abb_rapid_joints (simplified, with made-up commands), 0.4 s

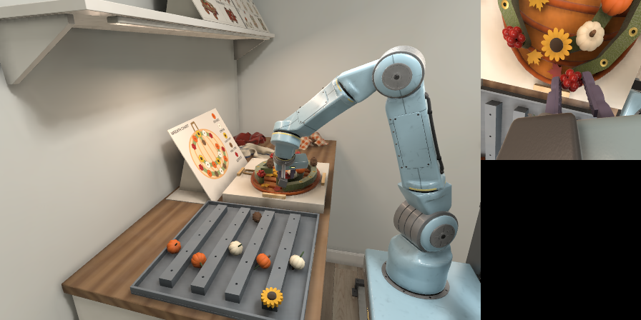R joints -28 13 -41 121 -41 44 67, 466 -136 961, 16 -47 -87, -92 -38 3, 30. Torso joints 408. Base. Camera 291 802 1363, 30 -89 -34, -95 -31 -4
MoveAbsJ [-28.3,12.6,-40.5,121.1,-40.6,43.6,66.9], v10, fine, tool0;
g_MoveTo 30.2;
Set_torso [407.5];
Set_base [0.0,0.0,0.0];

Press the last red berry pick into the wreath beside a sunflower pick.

MoveAbsJ [-28.0,13.4,-40.5,121.7,-40.3,42.0,67.6], v20, fine, tool0;
g_MoveTo 0.3;
Set_base [0.0,-0.2,0.0];
